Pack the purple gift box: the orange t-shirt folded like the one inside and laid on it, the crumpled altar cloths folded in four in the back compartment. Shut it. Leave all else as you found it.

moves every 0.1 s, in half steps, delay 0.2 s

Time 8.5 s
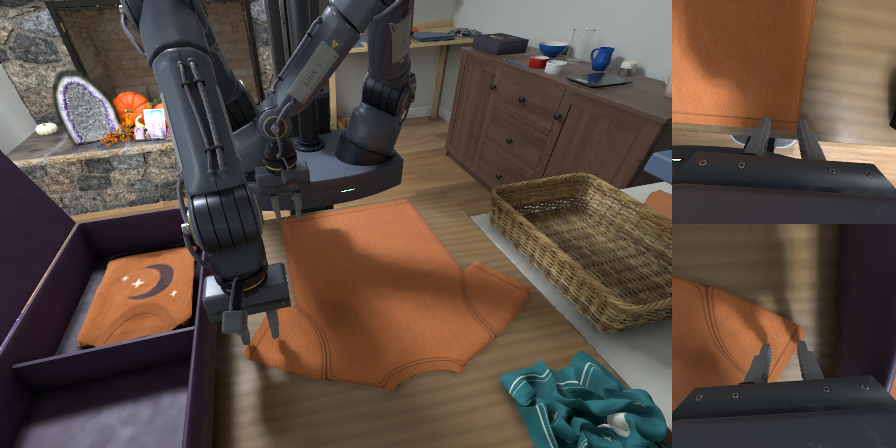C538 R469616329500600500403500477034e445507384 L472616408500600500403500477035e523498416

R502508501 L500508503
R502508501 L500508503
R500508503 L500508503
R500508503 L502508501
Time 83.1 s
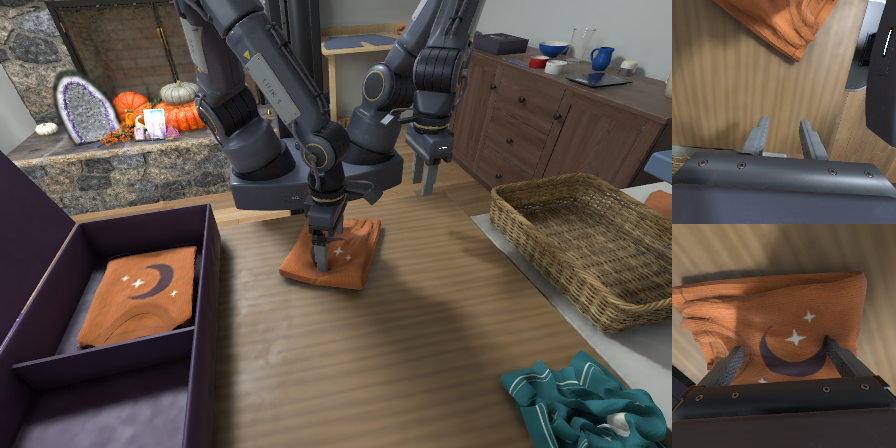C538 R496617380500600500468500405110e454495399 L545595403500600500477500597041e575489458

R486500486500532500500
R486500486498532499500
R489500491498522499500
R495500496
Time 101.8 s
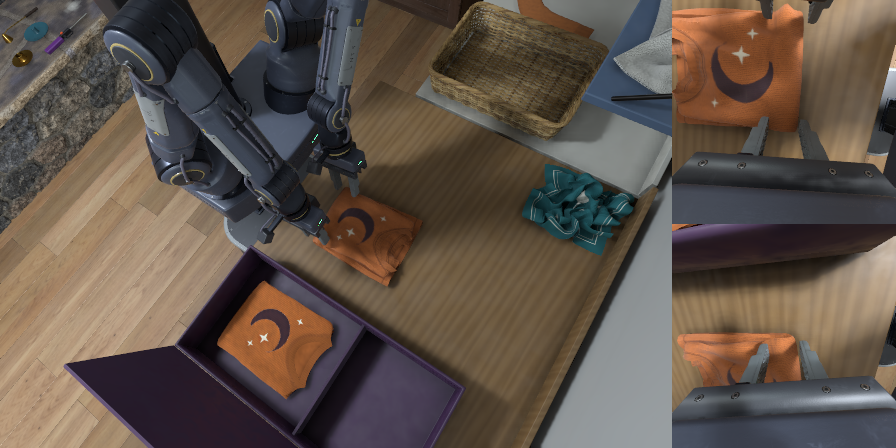C567 R460730337517598488418521553040e425600361 L477730366506596472418520553039e495611424

R498508502500500498500 L498508502502500498500
R500510502 L498510502
R498510500 L498512502
R498510500 L498512502
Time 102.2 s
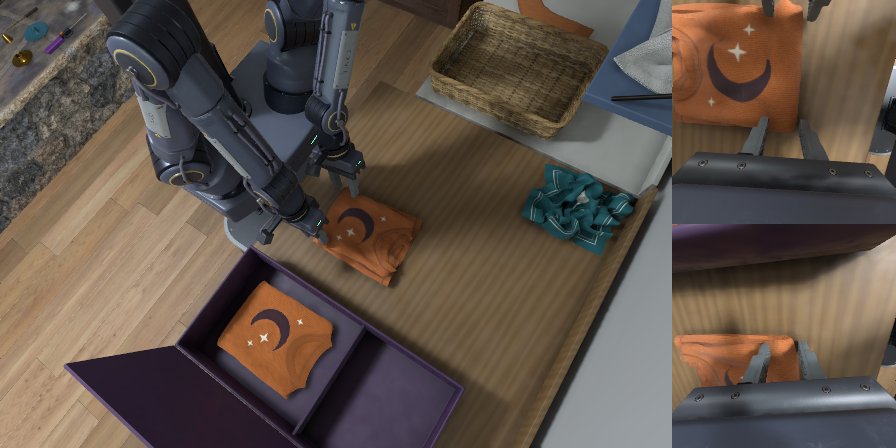C567 R460732337518597488418522553037e427601359 L477732366507596473418521553039e494611421

R498512500 L498512502
R500512502 L498510500
R500508502 L498510500
R500504500
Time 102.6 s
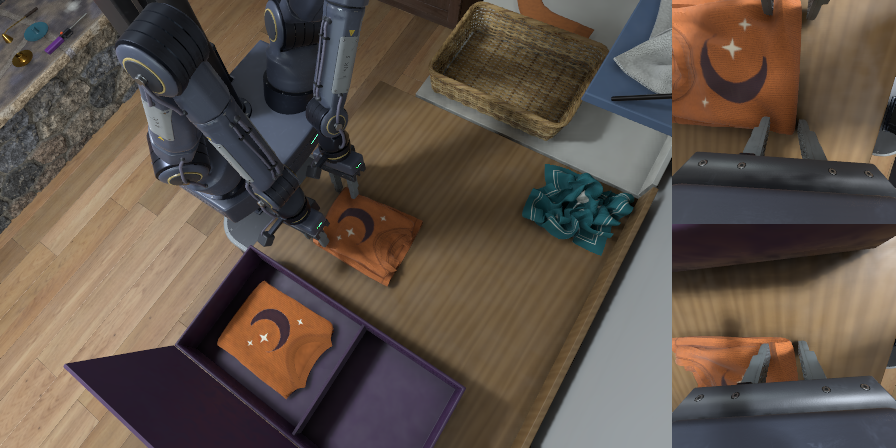C567 R459734337518598488418522553037e430602357 L477734366508596473418521553037e493612419

R498502500
hold
hold
hold
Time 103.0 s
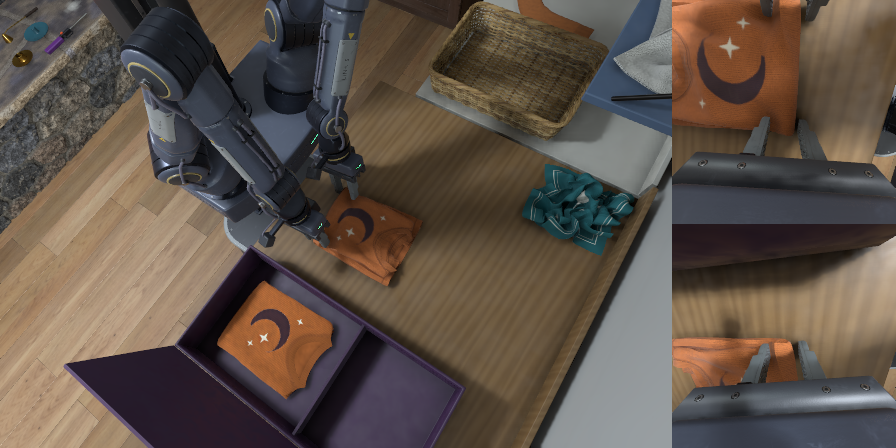C567 R460735337519597488418522553037e430603357 L477735366507596473418521553036e493612418

hold
hold
L500502500
R500502500
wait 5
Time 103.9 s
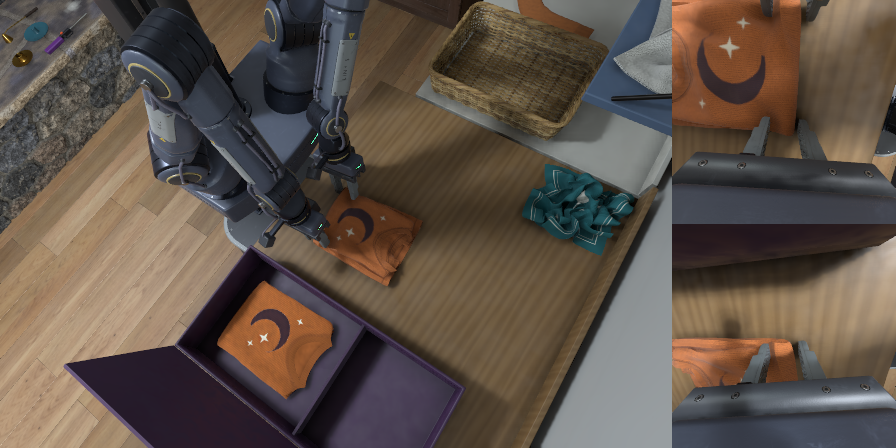C567 R460735337518598488418522553037e430603356 L477735366507596473418521553036e493612418

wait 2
R500502500498502498496 L500502500497500496496
R502502500493502495500 L502502500497500492500
R504502499493500493492 L504502499494500491492
R506504497492500491500 L506502497494500491500
R508502497492500489487 L508502497494500489488
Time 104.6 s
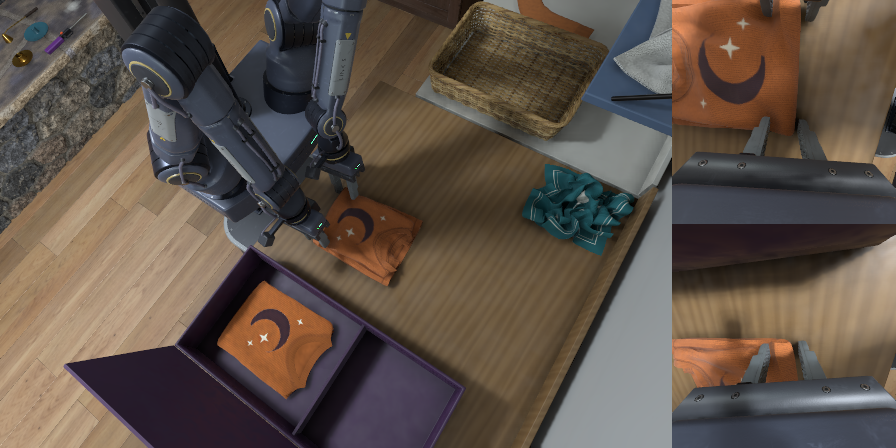C567 R460735337520597485419525553038e431603358 L477735366510595472419524553037e491611417

R513500492490500487500 L507500495492500489500
R504500497492500487496 L505500495492500487496
R504500497492500487500 L507500495492500487500
R504500497492500485496 L504500497490500485496
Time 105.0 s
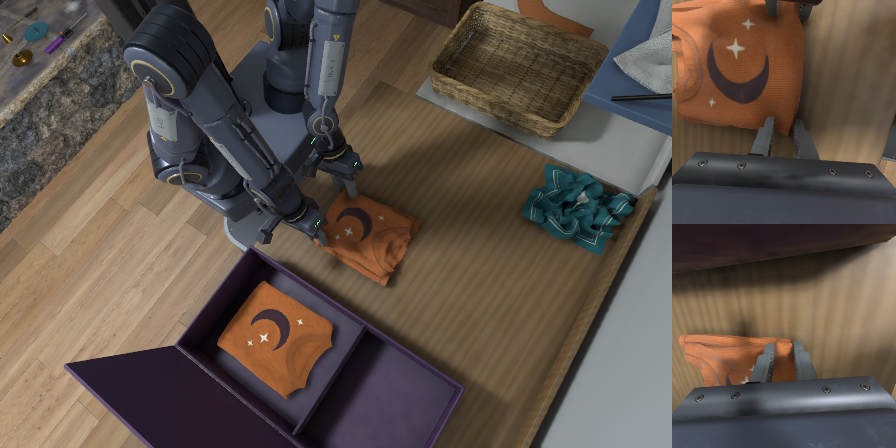C567 R460735336526595481421533551021e431603357 L478735366516593467421532551021e489611415

R505500495490500485500 L505500495489500484500
R504498497490500485496 L504498497490500485496
R505500495490502485500 L505500495490500485500
R504500497490500487495 L504498497492500487496
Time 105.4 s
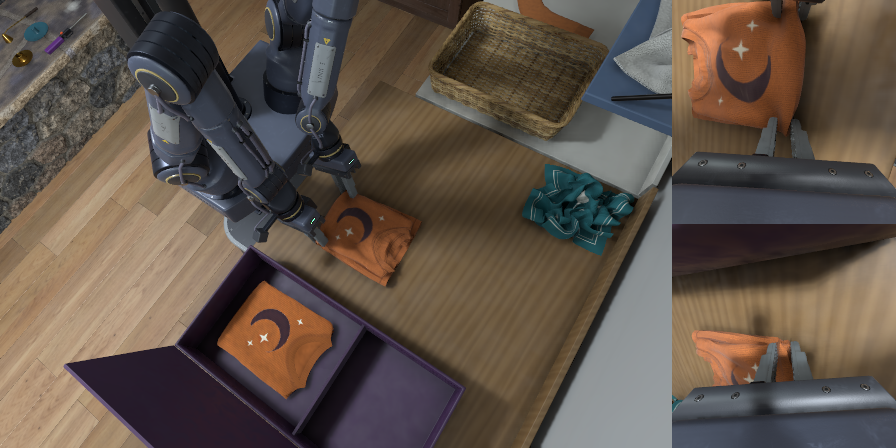C567 R461735336536590475425544549014e433604355 L479734365526588461425544549013e489613412

R504498497492500491500 L504498497492500491500
R500498500495500495495 L502500500495500495495
R500500502497500496495 L500500502497500496495
R500502500
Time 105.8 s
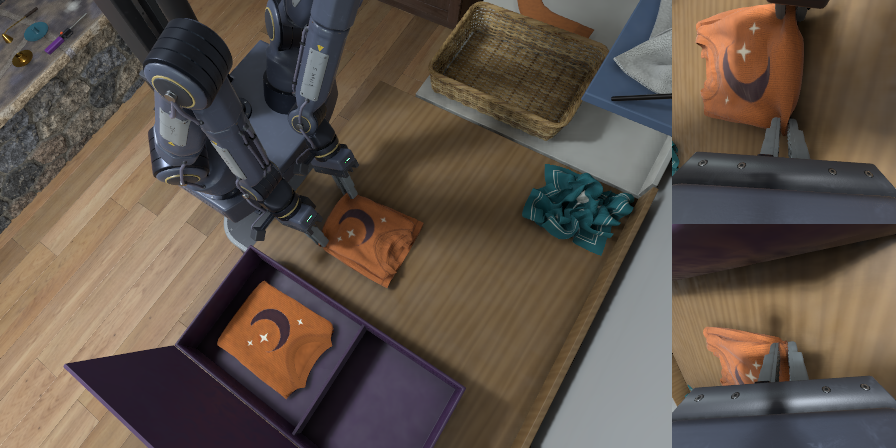C567 R462734335542585470428552546009e437606355 L480734364532584456428552546007e490615409

L500502502
L500504502
R500502500
hold
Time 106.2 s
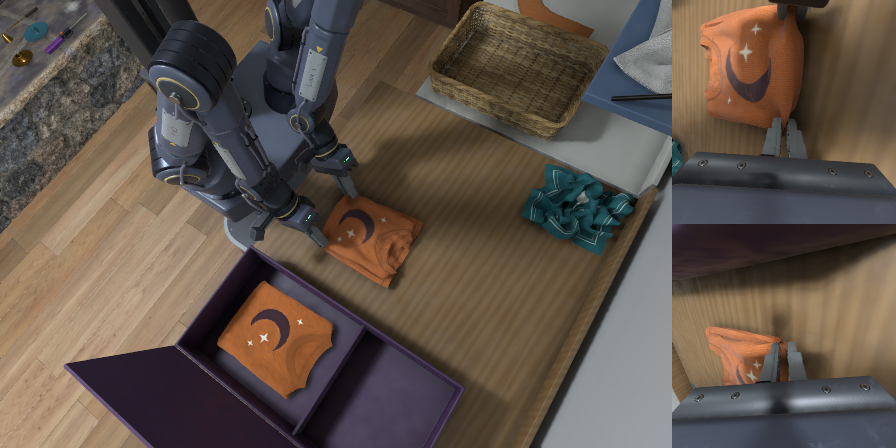C567 R462735335543585469429553546009e437607354 L480734364533583455429553546007e490615409

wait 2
R500502500 L500504500
hold
L500502502
hold
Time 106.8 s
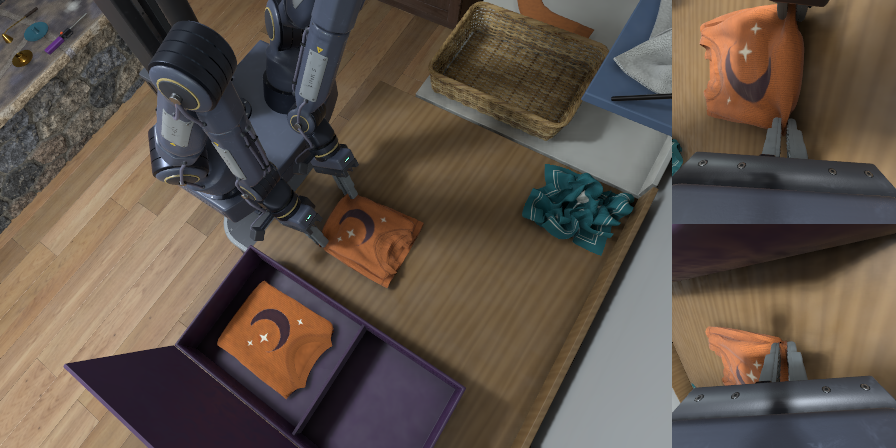C567 R462735335544585469429553546009e438607354 L480734364533583455429553546007e490616408

hold
L500504502
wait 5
R502494500500500502500 L500496502502500502500
R502488500503500506500 L500488502505500503500
R502480500503500506500 L502482502507498505500
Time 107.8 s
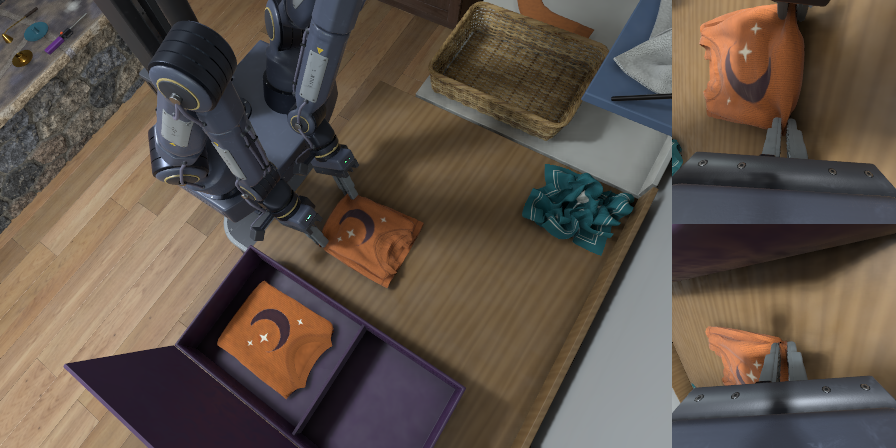C567 R462735335543585469429553546009e437606355 L480734364533583455429553546007e490615409

R502476498503500508500 L502478500505498507500
R504474497505500507500 L504474499505500507500
R504472499505500507500 L504472497505500507500
R504470497505500507500 L503470495506500509500
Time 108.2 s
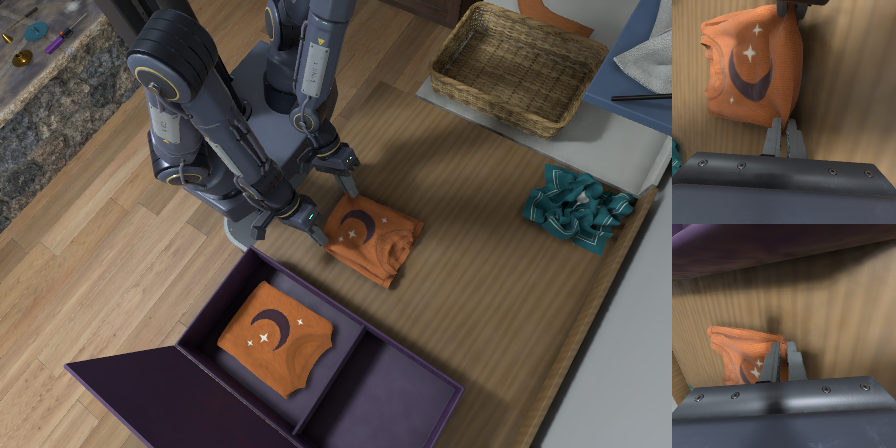C567 R463731334539587471426548547009e428602358 L481731364530586458426548547007e488610416

R506466497505500507500 L505468495506500509500
R506466497506500509500 L507466495508500509500
R508464497506500509500 L505464495508500509500
R509460494506500509500 L507460495506500509500
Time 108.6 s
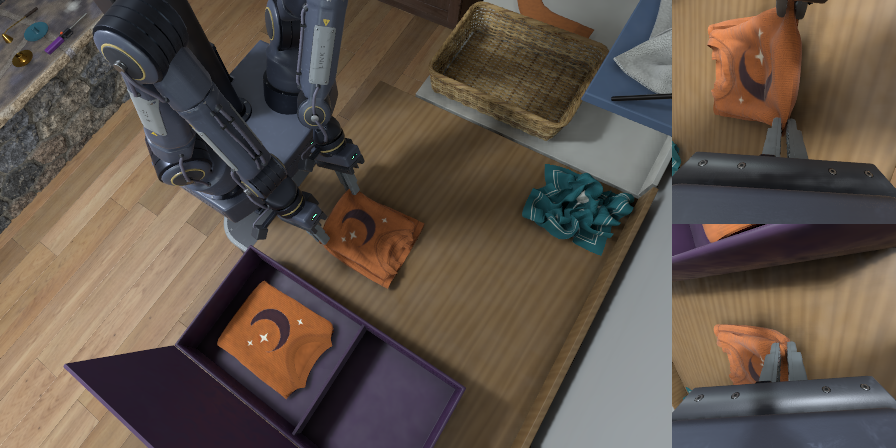C567 R464724333534591475424542549009e420598365 L482725363524589462423542549007e486606424

R511460494506500509500 L511460494506502509500
R513458492508502509500 L515458492508502509500
R515456490508502509500 L516456489508502509500
R516454487506500509500 L516454487508500509500
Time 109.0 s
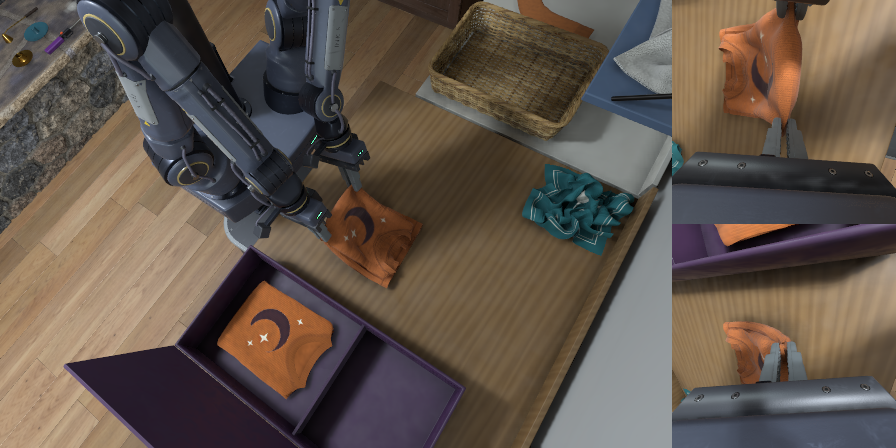C567 R467716332528594480421534551009e415597373 L484716361518592467421534551007e489605433

R518452487506500511500 L518452487508500511500
R520452487508502511500 L520452485508502511500
R522450486508502511500 L522450484506502511500
R518450485508500509500 L522450484508502509500
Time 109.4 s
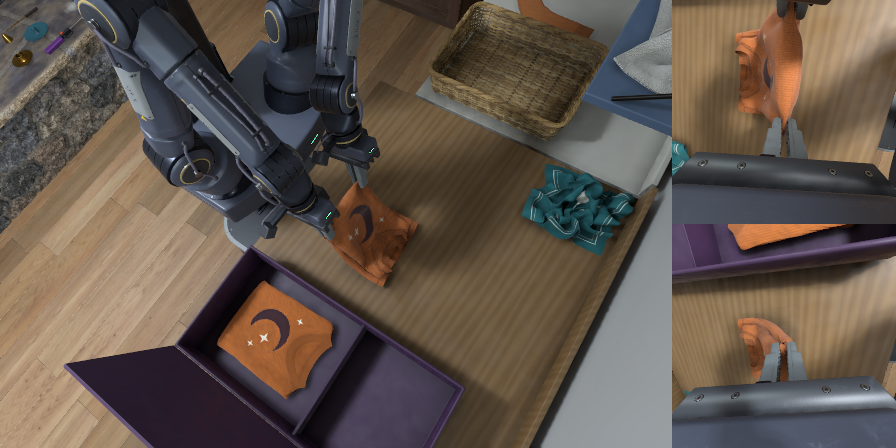C567 R470706329521597485419526553009e414597376 L488706358511595472419525553007e494606438

R516448487506500509500 L522448486508500509500
R515448490506500509500 L516450487508502509500
R515448492506500509500 L515448490506502509500
R511448492505502507500 L513448492505500507500
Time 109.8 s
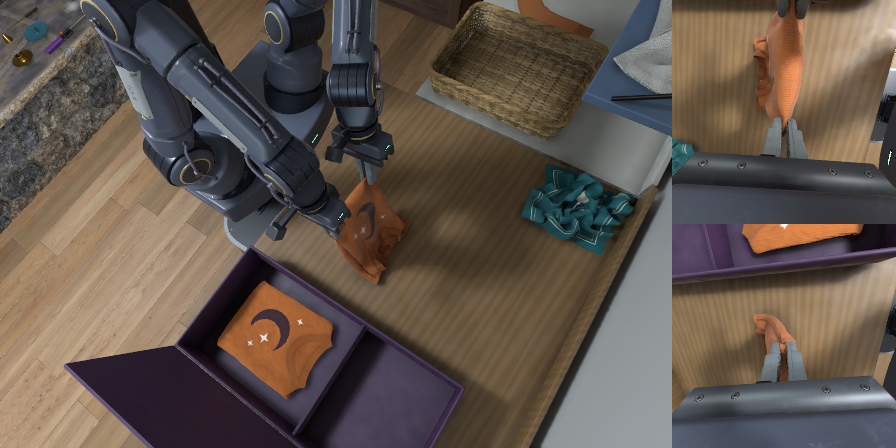C567 R475696326514598489418517555008e415597376 L493696355504597477418516555006e496607440

R509448492505502507500 L513446492505500505500
R509448492505500505500 L511448492503500506500
R509450492505500505500 L509450492503502506500
R507452495503500506500 L509452494503500506500
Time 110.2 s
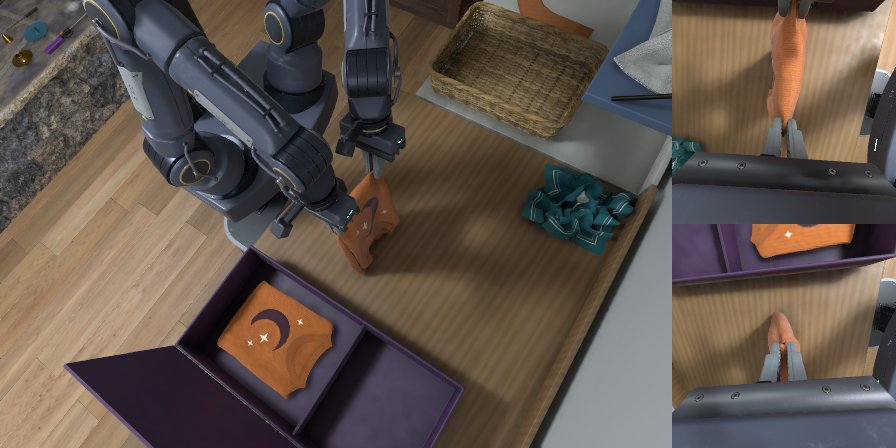C567 R477685325508599493418511556008e416597374 L496685353499598480418510556006e497607440

R508452497503502506500 L507452495505500503500
R508452497 L507452495503500504500
R506456497503500504500 L505456495503502504500
R504456497503500506500 L506458497503502504500
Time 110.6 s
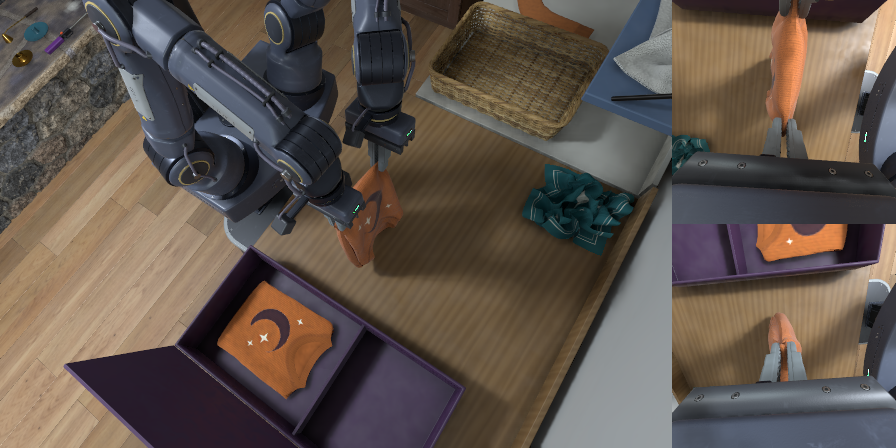C567 R479675323505600496418506557008e417597374 L498675351495598483418506557006e497607439

R504460497503500506500 L506460497503500504500
R502462498503500504500 L504462497503500504500
R502464498503500504500 L502464498503500504500
R502466498 L502468498503500504500
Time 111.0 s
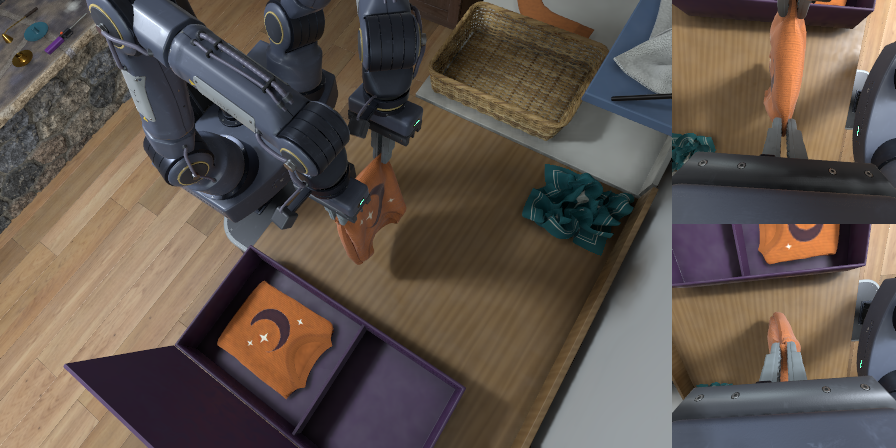C567 R481666322502600498418503557008e419598372 L500666350492598484418503557006e497608437

R500472500502502502500 L502472498
R498484500502502502500 L500482500502500502500
hold
R498498502
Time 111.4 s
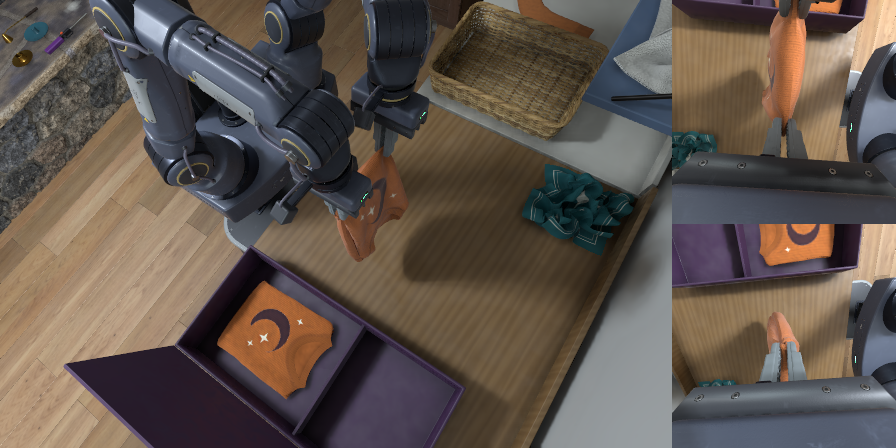C567 R481660322500600499418500558008e420598371 L500660350490599486418500557006e497608435

R498498502
hold
hold
hold
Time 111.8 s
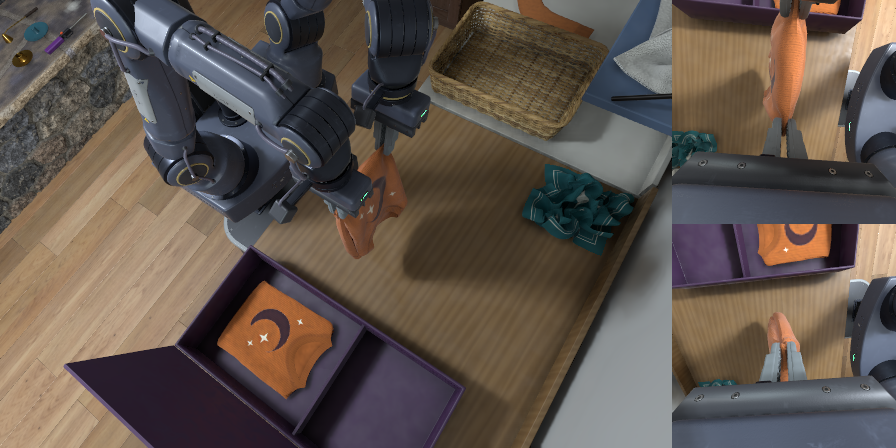C567 R481660322499600500418500558008e420598371 L500660350490599487418499557006e497608435

hold
hold
hold
hold
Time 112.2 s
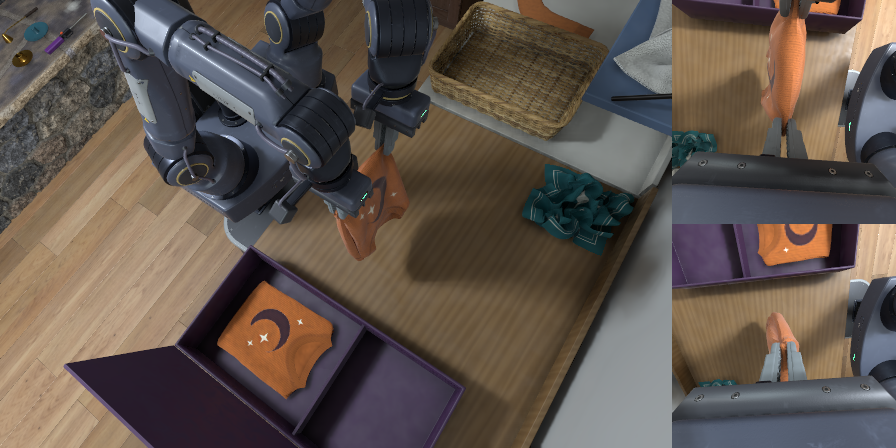C567 R481660322500600500418500558008e420598371 L500660350490599487418499557006e497608435

hold
hold
hold
hold
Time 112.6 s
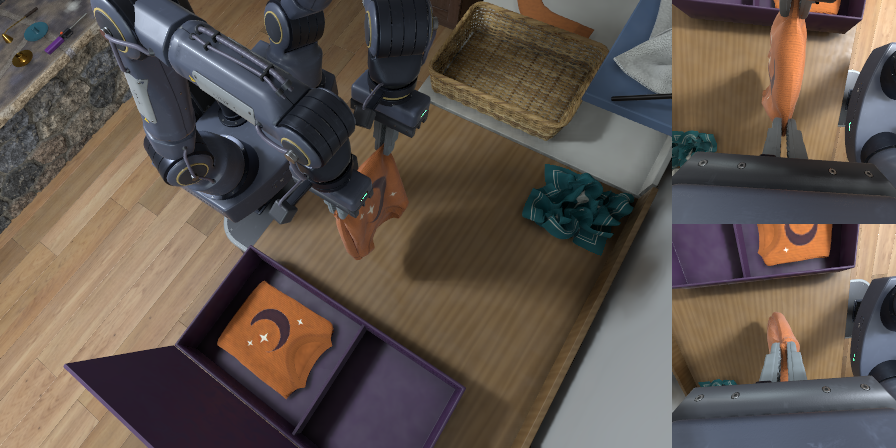C567 R481660322500600500418500558008e420598371 L500660350490599487418499557006e497608435

hold
hold
hold
hold
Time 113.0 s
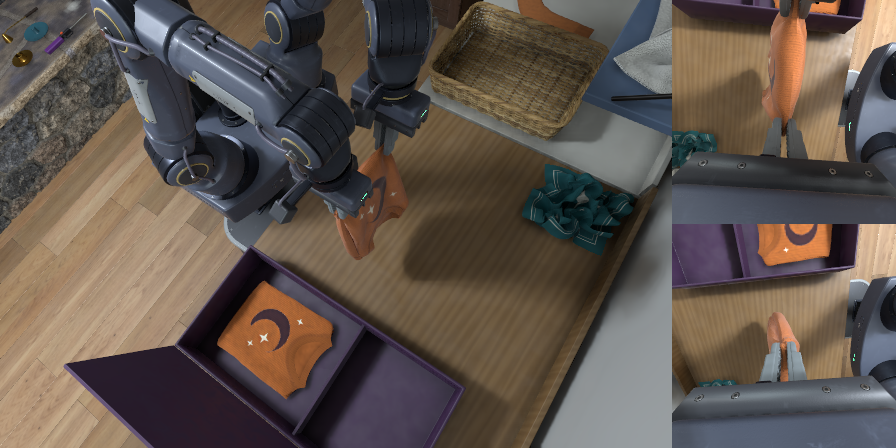C567 R481660322500600500418500558008e420598371 L500660350490599487418499557006e497608435

B500497500
B499489500
B498476500
B498463500
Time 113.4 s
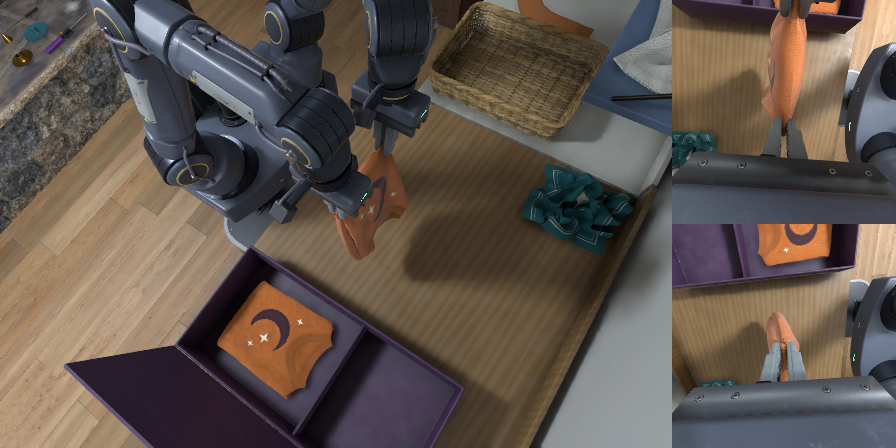C567 R481660322499600499418500558008e419598370 L500660350490599487418499557006e496608434

B497451500
B496442500
B496438500
B496435500
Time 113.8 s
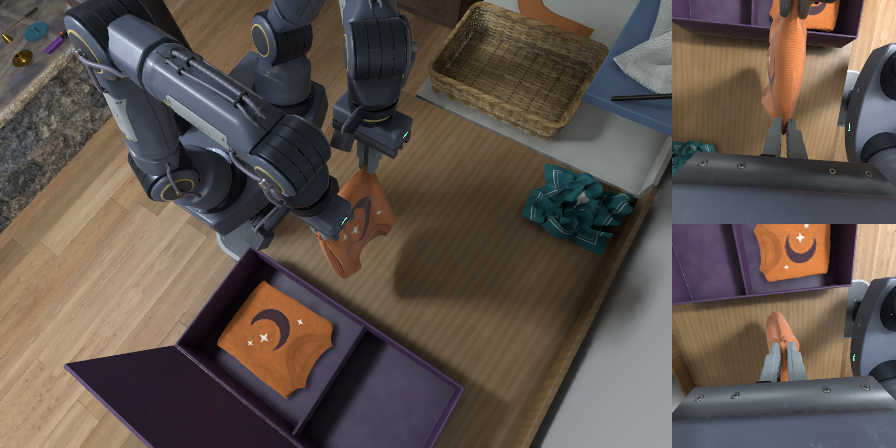C567 R470660308499600499418500558008e407598355 L489660336490599487418499557006e484608419

B495437499
B495441499
B496447500
B498457500
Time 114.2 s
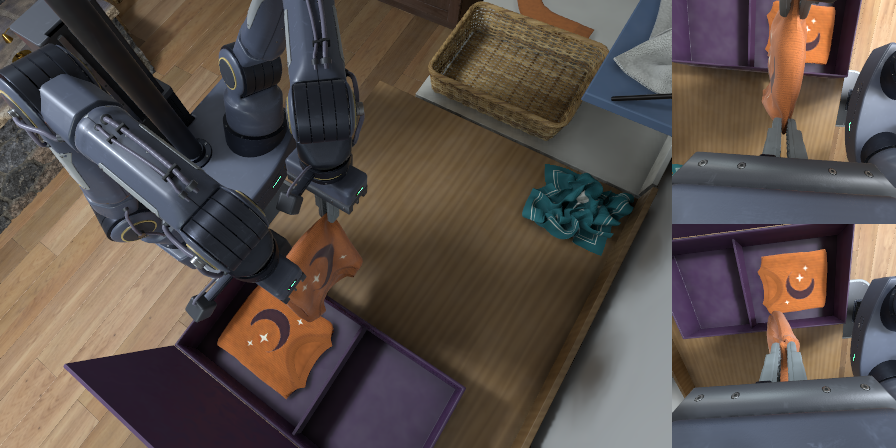C567 R453660287500600500419500558008e390598334 L472660315490599487418499557006e467608398

B498471500
B499483500
hold
hold
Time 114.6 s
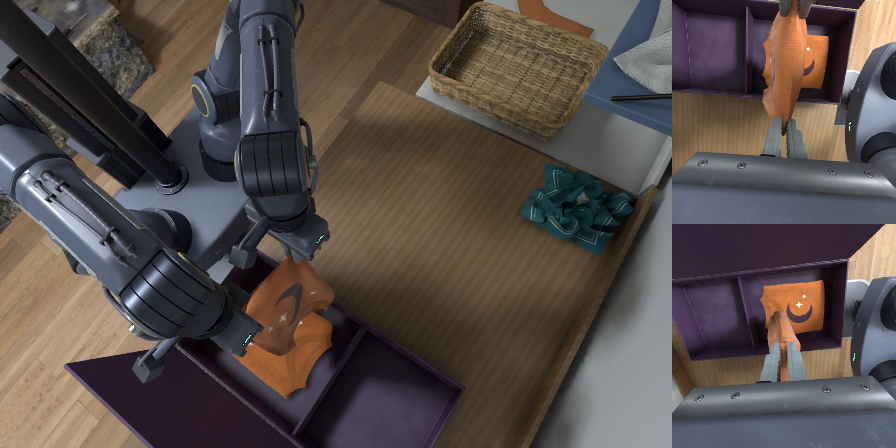C567 R443660274500600500419500558008e382598324 L462660302490599487418499557006e459608388

hold
hold
hold
hold
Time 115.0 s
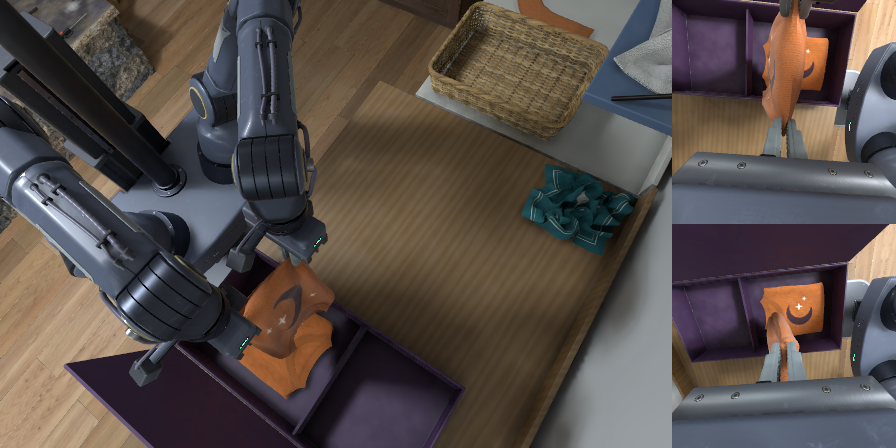C567 R443660275499600499418500558008e382598324 L462660302490599487418499557006e459608388

hold
hold
hold
hold
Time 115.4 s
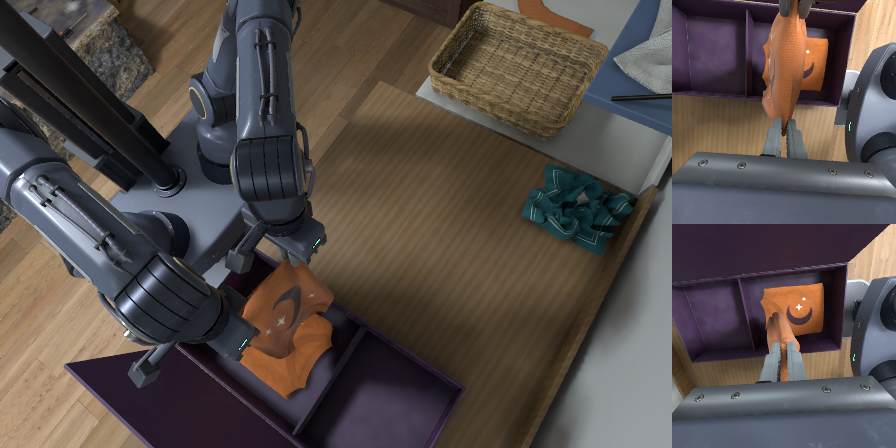C567 R443660274500600500419500558008e382598324 L462660302490599487418499557006e459608388

hold
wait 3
R495498493 L495498493
R491500483 L491500483
R488500476 L488502476
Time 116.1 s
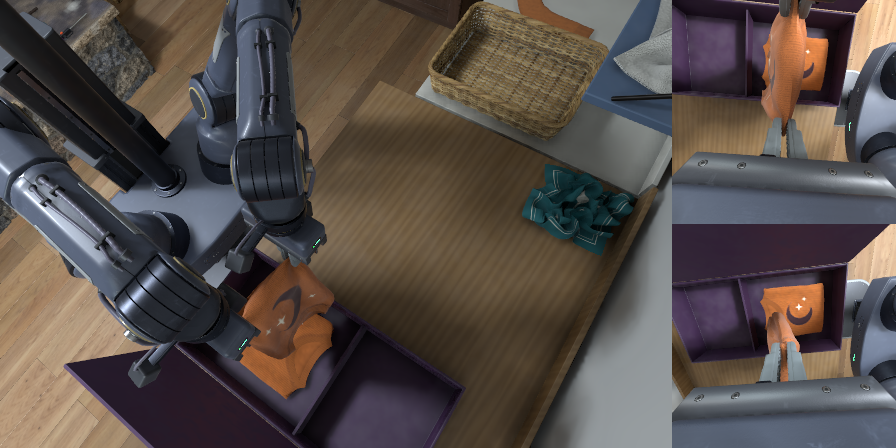C567 R443660274499600499418500558008e382598323 L462660302490599487418499557006e459608387

R488502474 L490502475
R488502474 L490502473
R490504473 L490504473
R490506473 L490506473
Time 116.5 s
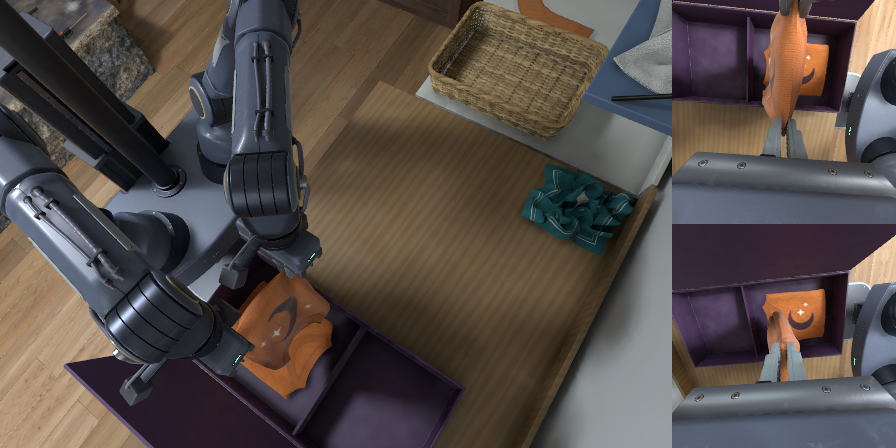C567 R440660268500600500418500558008e382598321 L460660296490599487418499557006e459610382

R492508473 L492508473
R492510475 L494510473498500500500
R494510477 L496510476
R497512480 L497512480
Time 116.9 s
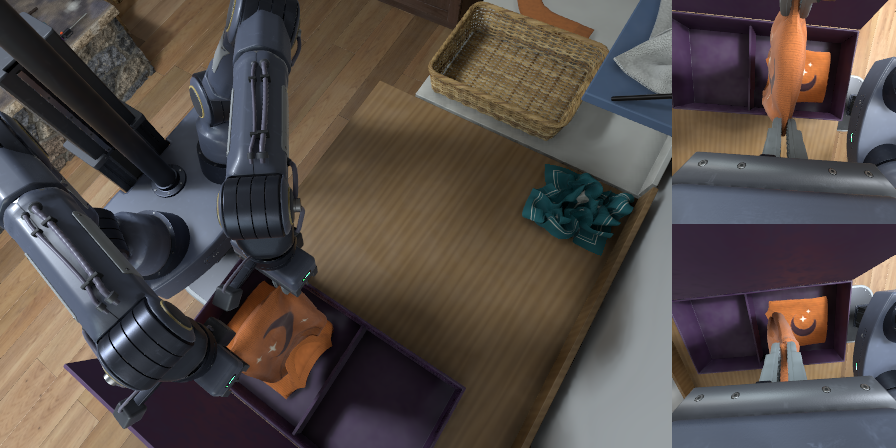C567 R439662262500600500418500558008e383599318 L458662290490599487418499557006e459612376

R499514484500498500500 L499514484
R502518488 L504518487
R505522491 L507522491
R509530492 L509530492
